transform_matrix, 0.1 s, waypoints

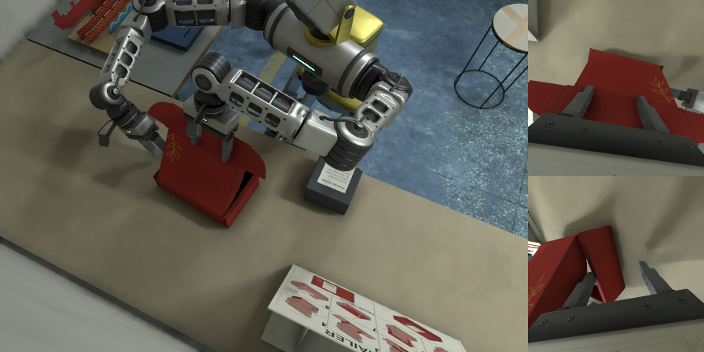R 509 -157 53, -11 59 -80, 15 -79 -60, 78. L 456 10 212, 24 5 -97, 19 -98 0, 76. Base. Camera 696 412 990, -31 -30 -90, -68 73 -1
right matrix: 0.983 0.150 -0.105 0.509 0.183 -0.787 0.589 -0.157 0.005 -0.599 -0.801 0.053; gripper: 0.078
left matrix: 0.953 0.187 0.239 0.456 0.181 -0.982 0.048 0.010 0.243 -0.002 -0.970 0.212; gripper: 0.076
base: 0.000 0.000 0.000

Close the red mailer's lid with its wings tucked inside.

right matrix: 0.984 0.148 -0.104 0.510 0.181 -0.802 0.569 -0.158 0.000 -0.578 -0.816 0.046; gripper: 0.076
left matrix: 0.967 0.186 0.176 0.445 0.183 -0.983 0.035 0.008 0.180 -0.002 -0.984 0.193
